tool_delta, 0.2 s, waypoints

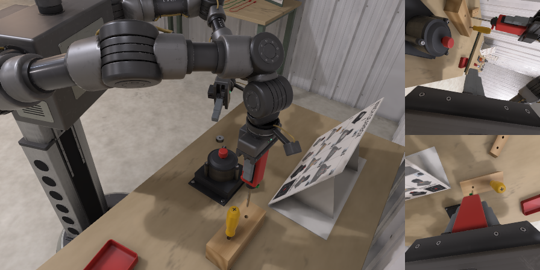R 132 518 484, 0 100 0, -64 0 -77, 42. L 50 550 735, -24 34 -91, -9 -94 -33, 0. Base. Camera 1616, 1 65 76, 100 -2 0

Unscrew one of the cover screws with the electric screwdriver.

R471489482499500519490 L500500500500500500500 B500500500
